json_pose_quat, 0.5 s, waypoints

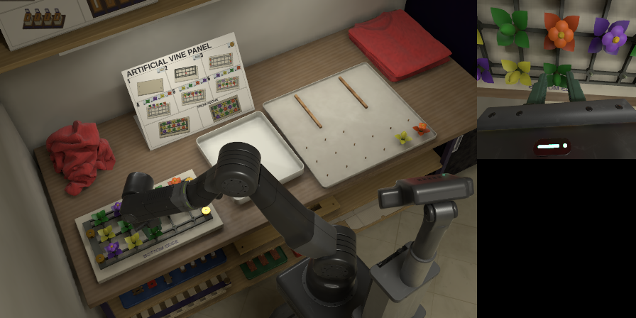R 467 375 69, 0 0 -100, 6 -100 0, 31. Base. Camera -438 562 1520, 53 -30 -79, -55 -84 -5
{"arm": {"position": [0.467, 0.375, 0.069], "rotation": [0.001, 1.000, 0.030, 0.000], "gripper": 0.031}, "base": [0.000, 0.000, 0.000]}

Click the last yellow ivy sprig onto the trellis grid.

{"arm": {"position": [0.466, 0.374, 0.088], "rotation": [0.001, 1.000, 0.030, -0.001], "gripper": 0.044}}
